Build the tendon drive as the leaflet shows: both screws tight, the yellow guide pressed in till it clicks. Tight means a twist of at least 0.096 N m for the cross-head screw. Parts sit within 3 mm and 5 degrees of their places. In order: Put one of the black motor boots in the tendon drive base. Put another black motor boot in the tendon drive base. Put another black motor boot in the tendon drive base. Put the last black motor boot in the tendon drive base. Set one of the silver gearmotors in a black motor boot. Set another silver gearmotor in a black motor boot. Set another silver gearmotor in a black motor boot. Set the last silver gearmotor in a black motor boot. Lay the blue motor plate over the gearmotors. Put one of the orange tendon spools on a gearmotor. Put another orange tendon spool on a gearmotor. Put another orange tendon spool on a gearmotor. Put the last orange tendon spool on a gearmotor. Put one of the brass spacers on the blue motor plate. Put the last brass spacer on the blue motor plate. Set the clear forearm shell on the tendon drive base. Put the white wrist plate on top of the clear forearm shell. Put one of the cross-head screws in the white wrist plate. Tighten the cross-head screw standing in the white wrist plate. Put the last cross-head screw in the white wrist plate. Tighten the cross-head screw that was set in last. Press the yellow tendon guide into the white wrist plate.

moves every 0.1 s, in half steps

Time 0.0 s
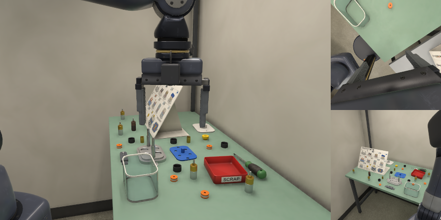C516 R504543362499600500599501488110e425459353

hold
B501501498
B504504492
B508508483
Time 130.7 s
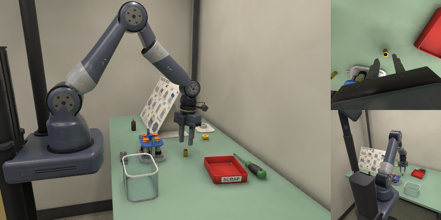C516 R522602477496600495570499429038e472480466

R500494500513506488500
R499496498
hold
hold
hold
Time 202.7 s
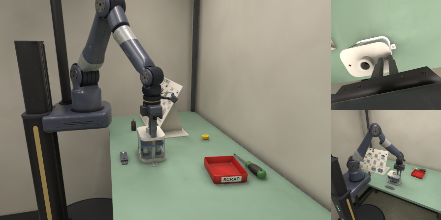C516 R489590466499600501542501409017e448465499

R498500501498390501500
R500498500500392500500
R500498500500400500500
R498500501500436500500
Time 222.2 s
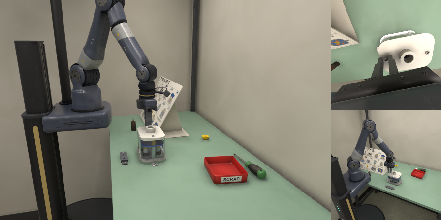C516 R482590493499600501544501410017e444458513

R500500500500388500500
R500500500500390500500
R498498501499390498500
R498498501499388498500
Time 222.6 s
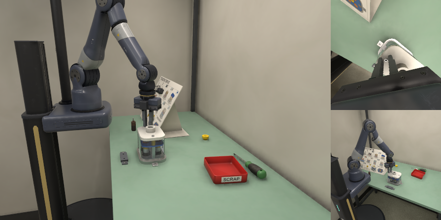C516 R482590493499600501596501472017e444458513

R500500500498390501500
R500500500498392501500
R500500500500390500500
R498498501500396500500
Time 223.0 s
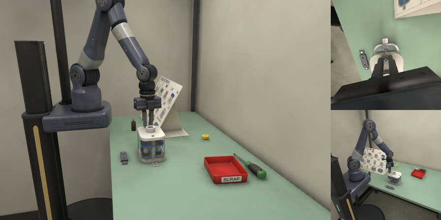C516 R482590493499600500585501552017e444458513

R500500500500436500500
hold
hold
R498498501500500500483
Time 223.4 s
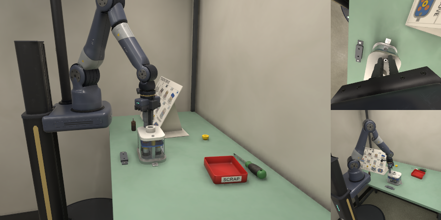C516 R482590493499600500567500574017e445458513

hold
hold
hold
R500500500500508500500
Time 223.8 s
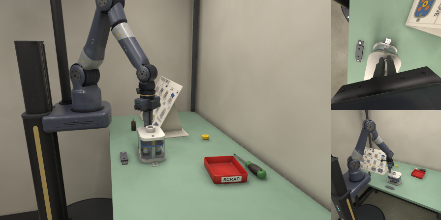C516 R482590493499600500567501574010e444458513

R500500500500546500500
R500500500500586500500
R500500500500606500500
R500500500499610498500
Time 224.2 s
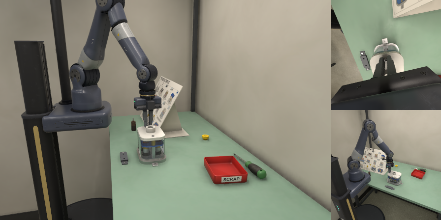C516 R482590493499600500596501529010e444458513

R498500501499610498500
R498500501500612500500
R498500501502610499500
R498500501502610499500
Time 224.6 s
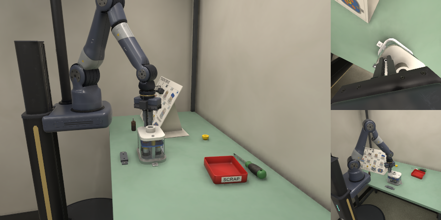C516 R482590493500600500586500449010e444458513

R498500501501610502500
R498500501501610502500
R498500501500610500500
R498500501500612500500
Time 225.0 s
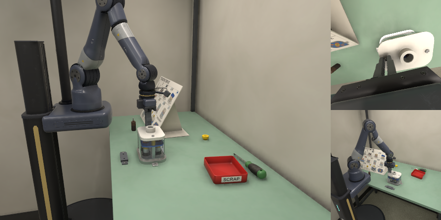C516 R482590493500600500521500402010e444458513

R498500501502610499500
R498500501502610499500
R498500501500610500500
R499500502501610502500
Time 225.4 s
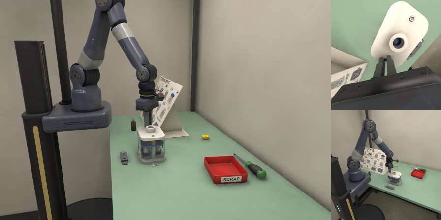C516 R482590493500600500442500419010e444458513

R499500502500608500500
R499500502500608500500
R499500502502610499500
R499500502502610499500
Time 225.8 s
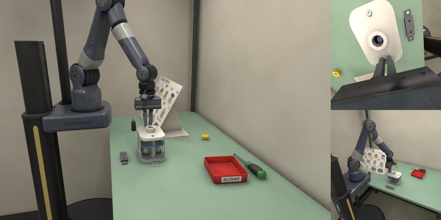C516 R482590493499600500401499487010e444458513

R499500502500610500500
R499500502500612500500
R499500502502610499500
R499500502502608499500
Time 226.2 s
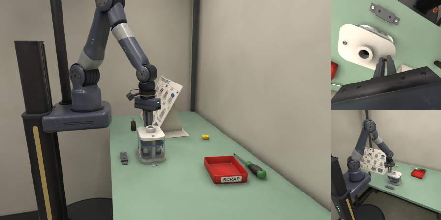C516 R482590493499600500424499565010e444458513

R499500502500608500500
R499500502500612500500
R501500502500610500500
R501500502500604500500
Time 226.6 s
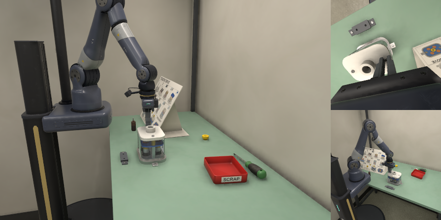C516 R482590493499600500496500600010e444458513

R501500502502564499500
R501500502502524499500
hold
hold
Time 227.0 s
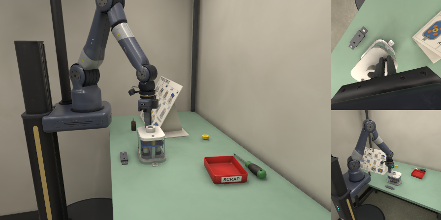C516 R482590493499600501525500597010e445458513

R500500500500498500510
R500500500500498500507
hold
hold
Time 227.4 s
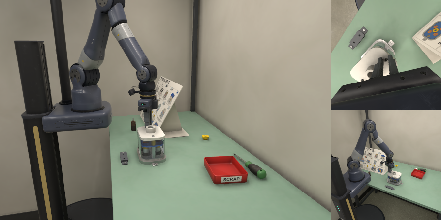C516 R482590493499600501524500597017e445458513

R498498501500492500500
R498498501500454500500
R500498500500414500500
R500500500500394500500
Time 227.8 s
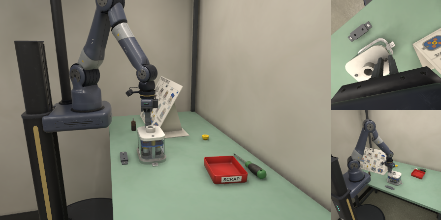C516 R482590493499600500491499600017e445458513

R500500500499390498500
R498500501499390498500
R498498501500390500500
R500500500500390500500
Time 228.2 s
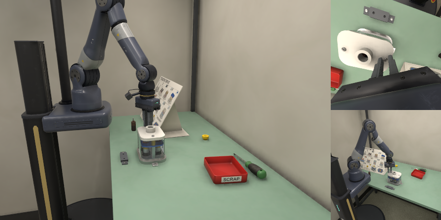C516 R482590493499600500421499561017e444458513

R500500500500390500500
R498500501500390500500
R498498501500388500500
R500498500500390500500
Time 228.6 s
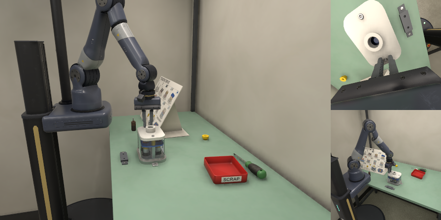C516 R482590493500600500402500483017e444458513

R500500500500390500500
R500500500500388500500
R500500500500392500500
R498498501500390500500
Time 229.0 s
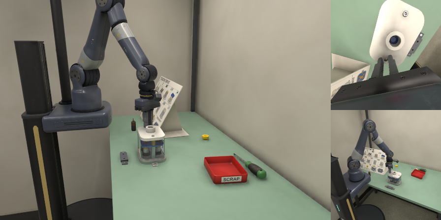C516 R482590493499600501446500416017e444458513

R498500501500390500500
R498500501500390500500
R500500500500390500500
R500498500500390500500
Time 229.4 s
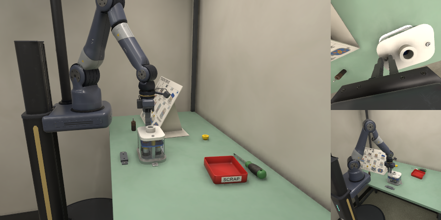C516 R482590493499600501525501403017e445458513

R500498500499390498500
R500500500499390498500
R498500501500388500500
R498500501498388501500
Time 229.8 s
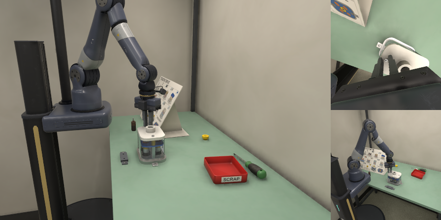C516 R482590493499600501588501453017e444458513

R500498500500390500500
R500498500500392500500
R500500500499390498500
R498500501499390498500
